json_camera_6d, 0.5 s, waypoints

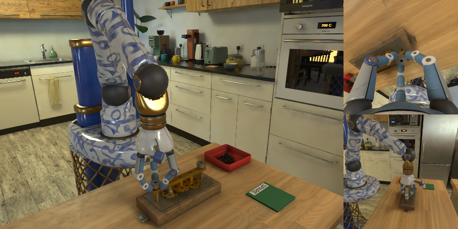R -38 167 620, 2 95 31, -94 -9 34, 21, tips 0 -17 147, 17 10 148, -16 10 147. Base. Camera 1288, -2 -95 -31
{"arm": {"position": [-0.038, 0.167, 0.620], "rotation": [-0.348, 0.300, -0.888, -0.937, -0.088, 0.337], "gripper": 0.021, "thumb": [0.000, -0.017, 0.147], "index": [0.017, 0.010, 0.148], "middle": [-0.016, 0.010, 0.147]}, "base": [0.000, 0.000, 0.000]}

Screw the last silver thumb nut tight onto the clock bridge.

{"arm": {"position": [-0.038, 0.165, 0.621], "rotation": [0.198, 0.301, -0.933, -0.980, 0.083, -0.181], "gripper": 0.032, "thumb": [0.000, -0.023, 0.147], "index": [0.022, 0.012, 0.147], "middle": [-0.020, 0.012, 0.147]}, "base": [0.000, 0.000, 0.000]}
